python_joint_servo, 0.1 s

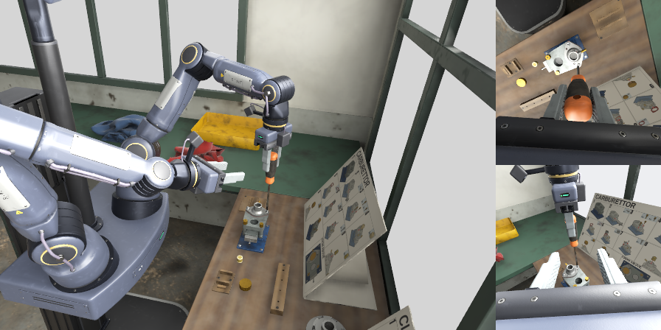R joints -38 1 -13 131 107 21 44, 400 22 313, 55 78 -30, 82 -57 0, 54. L joints 13 28 41 81 144 -88 -1, 484 178 260, 0 0 -100, 52 85 0, 33. Torso joints 454. Base. Camera 564 -691 757, -14 85 -50, 98 20 5
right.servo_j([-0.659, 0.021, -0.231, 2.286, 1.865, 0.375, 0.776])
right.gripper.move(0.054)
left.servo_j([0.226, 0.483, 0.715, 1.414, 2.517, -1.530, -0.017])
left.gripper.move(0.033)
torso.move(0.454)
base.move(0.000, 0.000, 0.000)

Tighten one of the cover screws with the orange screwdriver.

left.servo_j([0.159, 0.463, 0.614, 1.412, 2.560, -1.511, 0.479])
left.gripper.move(0.000)
